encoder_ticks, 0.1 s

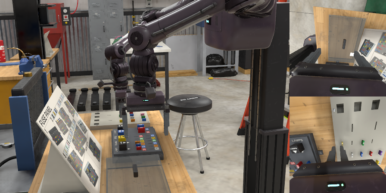R joints 64 46 -92 85 -67 -16 133, 465 -247 45, 0 0 -100, -12 -99 0, 14. L joints 102 55 -124 98 -65 4 35, 475 314 164, 0 0 -100, 99 -12 0, 110. Torso joints 938. Base. Camera 697 1354 565, -20 -94 -26, -98 22 -3
2773,2575,1002,3021,1284,1865,3560,14,3211,2672,635,3158,1307,2090,2444,110,938,0,0,2048

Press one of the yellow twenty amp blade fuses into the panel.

2772,2590,987,3004,1307,1877,3531,14,3211,2671,635,3157,1307,2090,2444,110,938,0,0,2048
